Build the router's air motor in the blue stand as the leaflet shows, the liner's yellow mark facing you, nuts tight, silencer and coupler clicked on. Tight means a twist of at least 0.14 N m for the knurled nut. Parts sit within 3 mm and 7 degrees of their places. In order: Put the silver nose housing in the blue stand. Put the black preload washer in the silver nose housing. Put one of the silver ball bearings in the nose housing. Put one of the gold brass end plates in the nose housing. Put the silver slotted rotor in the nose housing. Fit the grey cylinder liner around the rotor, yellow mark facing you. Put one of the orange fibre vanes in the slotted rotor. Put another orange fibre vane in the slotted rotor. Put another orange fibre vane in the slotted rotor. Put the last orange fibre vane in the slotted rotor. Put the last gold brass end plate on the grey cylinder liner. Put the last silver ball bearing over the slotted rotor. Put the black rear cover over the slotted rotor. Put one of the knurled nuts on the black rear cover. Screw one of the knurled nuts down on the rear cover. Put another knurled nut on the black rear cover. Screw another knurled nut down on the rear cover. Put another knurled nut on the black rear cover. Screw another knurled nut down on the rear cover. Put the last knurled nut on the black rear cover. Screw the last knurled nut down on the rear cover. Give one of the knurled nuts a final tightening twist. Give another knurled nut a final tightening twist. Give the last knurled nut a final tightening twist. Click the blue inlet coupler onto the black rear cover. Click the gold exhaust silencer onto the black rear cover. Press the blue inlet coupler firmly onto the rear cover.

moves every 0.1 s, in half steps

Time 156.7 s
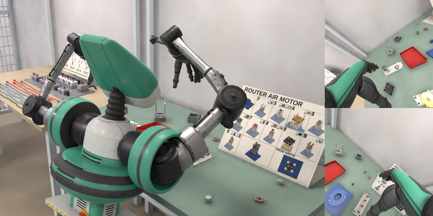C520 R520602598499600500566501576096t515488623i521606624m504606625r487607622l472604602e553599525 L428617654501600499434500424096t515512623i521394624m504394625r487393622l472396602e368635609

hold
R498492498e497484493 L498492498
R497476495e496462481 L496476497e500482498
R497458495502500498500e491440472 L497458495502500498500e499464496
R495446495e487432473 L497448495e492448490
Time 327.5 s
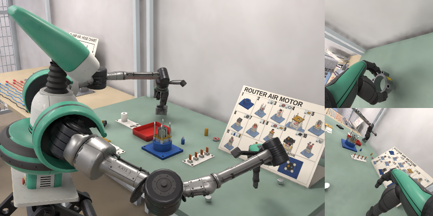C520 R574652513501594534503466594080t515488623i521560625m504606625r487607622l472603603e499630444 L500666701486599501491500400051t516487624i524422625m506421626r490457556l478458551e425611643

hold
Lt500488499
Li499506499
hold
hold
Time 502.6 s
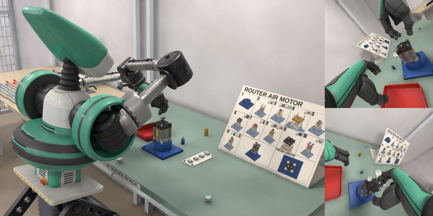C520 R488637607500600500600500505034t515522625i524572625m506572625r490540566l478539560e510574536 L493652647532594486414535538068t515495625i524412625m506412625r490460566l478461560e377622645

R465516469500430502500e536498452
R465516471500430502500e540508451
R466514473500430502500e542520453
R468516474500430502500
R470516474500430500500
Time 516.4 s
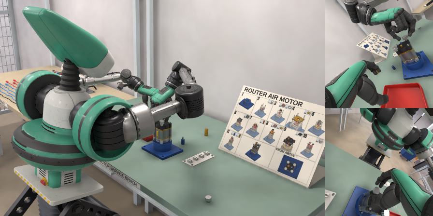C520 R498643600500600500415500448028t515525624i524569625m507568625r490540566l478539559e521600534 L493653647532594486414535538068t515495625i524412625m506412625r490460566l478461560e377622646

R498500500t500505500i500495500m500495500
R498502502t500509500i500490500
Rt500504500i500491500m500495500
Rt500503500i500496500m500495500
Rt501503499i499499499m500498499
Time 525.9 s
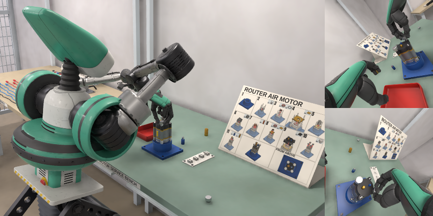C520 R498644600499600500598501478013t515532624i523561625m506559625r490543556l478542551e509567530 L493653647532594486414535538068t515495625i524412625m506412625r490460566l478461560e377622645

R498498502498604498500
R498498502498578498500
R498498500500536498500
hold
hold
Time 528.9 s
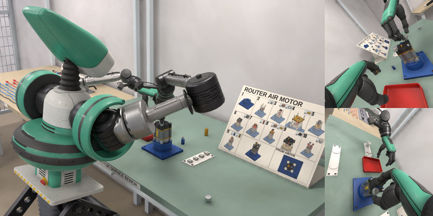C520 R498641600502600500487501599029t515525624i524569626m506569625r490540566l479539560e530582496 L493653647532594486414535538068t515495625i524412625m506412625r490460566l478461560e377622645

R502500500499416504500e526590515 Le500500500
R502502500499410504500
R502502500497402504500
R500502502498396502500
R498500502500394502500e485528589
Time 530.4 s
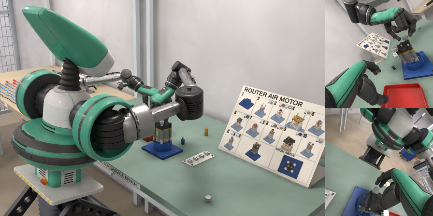C520 R498643600500600500415500447029t515525624i524569626m506569625r490540566l479539560e521602535 L493653647532594486414535538068t515495625i524412625m506412625r490460566l478461560e377622645

R498500500t500503500i500495500m500496500
R500502500t500509500m500490500
Ri500494500m500495500
Rt500503500i500494500m500495500
Ri499498499m500500499
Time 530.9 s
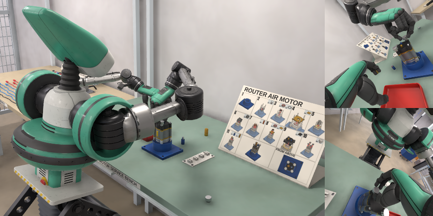C520 R498643600500600500415500448017t515531624i524563626m506562625r490540566l479539560e521602535 L493653647532594486414535538068t515495625i524412625m506412625r490460566l478461560e377622645

R498500498500508500500t501507497i499496498m500496498r500500498l500500498
R500502498502544500500t502515495i498494497m500494497r500500497e524494462
R500502498502582500500t502513496i499495498m500496498l501500497
R501500496500602500500t502513496i499495499m500497499r500500497l501501497
R501500496500606500500t503515495i499494498m500496498r500500497e541496404
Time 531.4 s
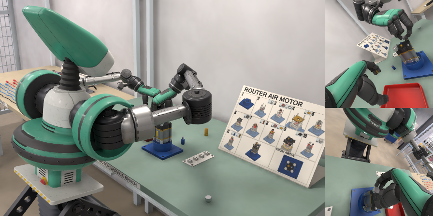C520 R498643600500600499400500497014t514532623i523562625m506560624r490540563l479539557e528602523 L493653647532594486414535538068t515495625i524412625m506412625r490460566l478461560e377622645

R499500496502606498500t503516495i499493498m500494498r500500497l500500498
R498500498502606498500t504516495r500500497l500500498e523478405
R498498498502606500500l500500498
R496500497502604500500r500501497l500501498e503458429
R496500497502596500500e491438449
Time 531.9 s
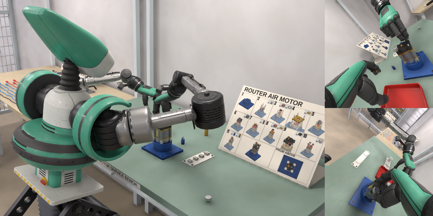C520 R499643600500600499443501582013t514532623i524561625m506560624r490540559l479540553e533594500 L493653647532594486414535538068t515495625i524412625m506412625r490460566l478461560e377623646

R496498499502588500500m499494497l500501498
R496498499502586498500r499501499
R496500499500584498500e478440506
R496498499500586498500e471434525
R496498499500594498500t505516495r500501499l500501499e465436544
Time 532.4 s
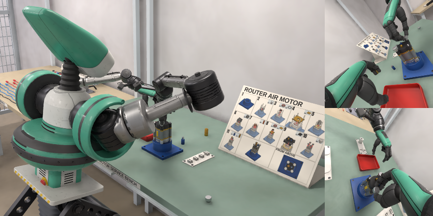C520 R499643600499600499520501598013t513532623i524562625m506560624r490542557l478541552e528578499 L493653647532594486414534538068t515495625i524412625m506412625r490460566l478461560e377622645

R498500502500602498500
R498498502500604498500e454452581
R498498502501606496500
R500498502499606496500e443472593
R500498502498606498500
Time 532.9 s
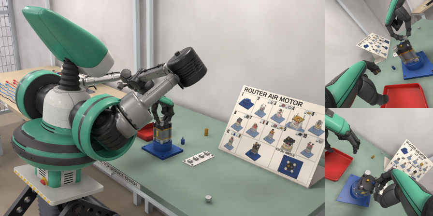C520 R498643599499600500592501539013t514532623i524562625m506560624r490542556l478542551e516567519 L493653647532594487414534538068t515495625i524412625m506412625r490460566l478461560e377622645

R500498502500606498500e447500585
R498498502498606498500
R498498502498604498500
R497498504498598498500e466524559
R500498502498562498500
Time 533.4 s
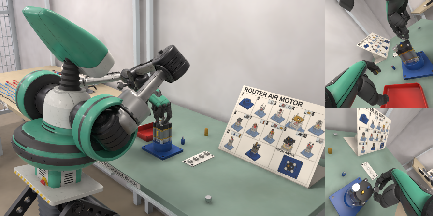C520 R497644600499600500584501446013t514533623i524562625m506560624r490542556l478542551e505570538 L493653647532594487414534538068t515495625i524412625m506412625r490460566l478461560e377622645

hold
hold
Rt503511497i499494498m500495498r500501500
R500496500t501504499i500498499m500498499r500501500
Rt500499500i500501500m500501500r500499500
R500494500500494500500t500499500i500501500m500501500r500499500
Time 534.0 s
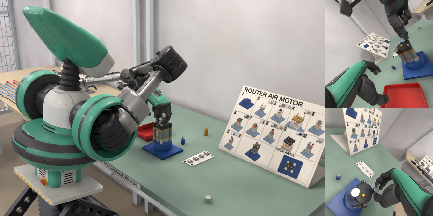C520 R497643600500600500579500438015t514532624i524563625m506560624r490543556l478542551e504571540 L493653647532594486414535538068t515495625i524412625m506412625r490460566l478461560e377622645

R502490500500458500500t500498500i500502500m500502500
R502490500500418500500t500498500i500502500m500502500e521474455
R502494498500400502500t500497500i500503500m500504500e533474437
R501498496500396502500t500496500i500503500m500505500r500499502l500499501
R500500498500394502500m500504501r500499506l501498505e548494420
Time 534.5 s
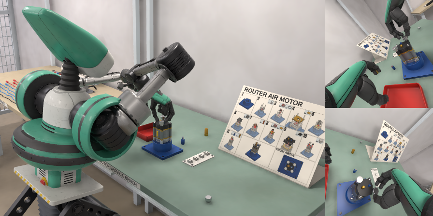C520 R498642600500600499600500505023t514528624i524567625m506565624r490542556l478542551e511566527 L493653647532594486414535538068t515495625i524412625m506412625r490460566l478461560e377622645

R500498500502396502500t501497500i500502500m501503501r500499505l500498504
R500500498502396502500t501498501m501502501l501498504
R498500498500396502500r500500502l500499504e552532410
R498500498500396502500r500500502
R500500500502396502500r500500502e538546428
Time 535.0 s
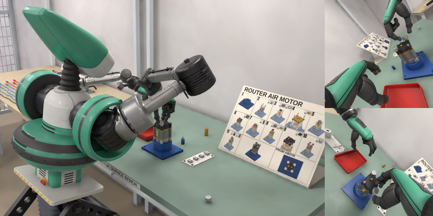C520 R498641600500600499550501586028t515525625i524569625m507568625r490541563l478539558e524573504 L493653647532594486414535538068t515495625i524412625m506412625r490460566l478461560e377622645

R502500500502404502500r500500502l501500502
R502500500502412502500r500500502
R500502500499416504500r500500502
R500500502499416504500e527582505
R502500502499416504500e525592519
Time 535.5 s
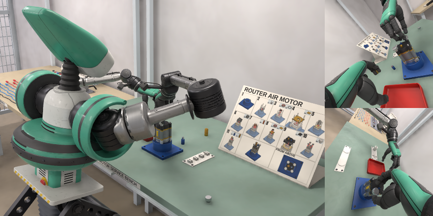C520 R498641600501600500468500595028t515525625i524569625m507568625r490541565l479539560e532588497 L493653647532594487414535538068t515495625i524412625m506412625r490460566l478461560e377622645

R504504499499408504500
R502502500500400502500
R498500502500396502500
R498500502498394502500e483524590
R498502502498394502500
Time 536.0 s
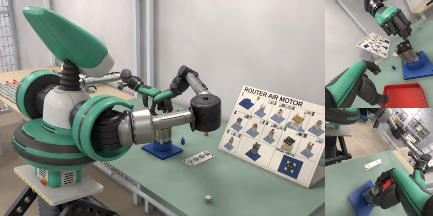C520 R499641600501600501405501531028t515525625i524569625m507568625r490541566l479539560e532602513 L493653647532594487414534538068t515495625i524412625m506412625r490460566l478461560e377622646

R498504502498394502500e463500597
R496504501496394501500e451486594
R496504501496402499500
R496504499498440500500
R498502500498480500500
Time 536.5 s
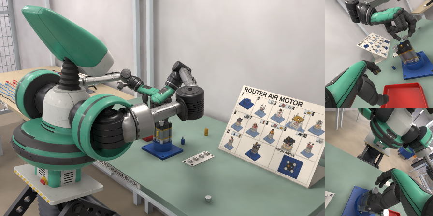C520 R498643600499600501414500449028t515525625i524569625m507568625r490541566l479539560e522602534 L493653647532594486414535538068t515495625i524412625m506412625r490460566l478461560e377622645

hold
R500500498
Rt500504500i500499500m500497500
R498502500t500506500i500493500m500495500
R500504500t500506500i500491500
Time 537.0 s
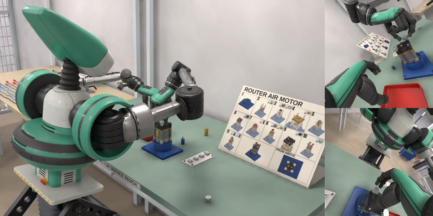C520 R498643600500600500415500448023t515528625i524567625m507566625r490541566l479539560e521602535 L493653647532594486414535538068t515495625i524412625m506412625r490460566l478461560e377622645

Rt500505500i500496500m500495500
Rt500500499i500496500m500495500
Rt501507498i499498499m500498499l500500499
R498500500500506500500t502515495i499494498m499496497r500500497l500500497
R500500498500542500500t502521493i498492497m499494496e523500468
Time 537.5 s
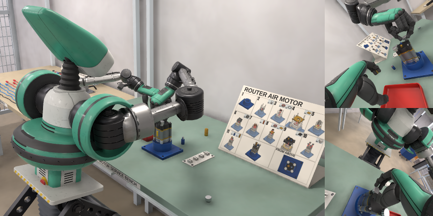C520 R498643600500600500414500450015t515531624i524562625m506560624r490541565l479539559e522602534 L493653647532594486414535538068t515495625i524412625m506412625r490460566l478461560e377622645

R500500498500582500500r500500497l501500497
R501498496500602500500i498491497r500500497l501501497e545498413
R501498496502606498500t504518494m500496499
R499498496502606498500r500500497l500500498e531484402
R498498498502606500500r500500497l500500498
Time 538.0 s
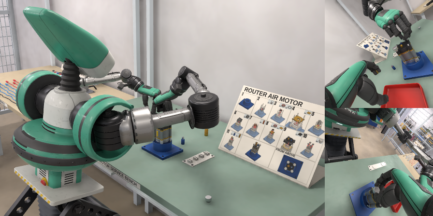C520 R499643600501600500407501536013t513533624i524562625m506560624r490540560l479540554e532600512 L493653647532594486414535538068t515495625i524412625m506412625r490460566l478461560e377622645

R496500497502606500500e512468419
R496500497502604500500
R496498499502596500500t505518494m500495498r500501498l500501498e491440449
R496498499502588500500
R496498499500584498500e480432490
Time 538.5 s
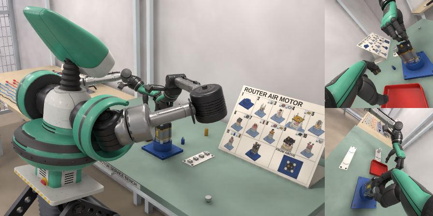C520 R499643600500600500473500596013t513533624i524562625m506559624r491541557l479541552e531588497 L493652647532594487414535538068t515495625i524412625m506412625r490460566l478461560e377622645

R496498499500584498500i498491497r499501499l500501499
R496498501500586498500e473438523
R496498501500594498500e465436546
R498498500501602496500
R498498502501604496500e454454581
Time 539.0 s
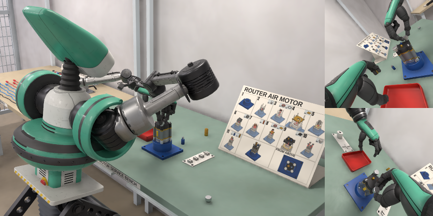C520 R498643599499600500555501584013t513533624i523562625m506559624r490542556l478541551e524572505 L493653647532594486414534538068t515495625i524412625m506412625r490460566l478461560e377622645

R498498502500606498500
R500498502498606498500e445474593
R500498502499606496500
R500498502499606496500e446498587
R500498502498606498500
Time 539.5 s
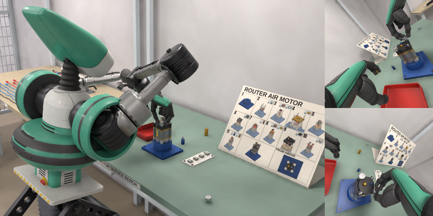C520 R498644599499600500600501500013t514533624i523562625m506559624r490542556l478541551e510567528 L493653647532594487414535538068t515495625i524412625m506412625r490460566l478461560e377622645

R500498502498606498500e458520569
R498498502498598498500
R500498502500560498500
R500498502500522500500t505517494i499489496r500501500
R500498500
